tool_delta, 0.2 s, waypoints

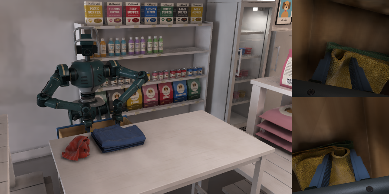R -432 899 1768, -4 99 9, -45 -10 89, 35. L -215 901 1871, -4 100 8, 45 9 -89, 35. Base. Camera 1723, 0 33 95, 100 -1 0

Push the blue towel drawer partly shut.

R500505500497500500504 L500495501502500500505 B500500500
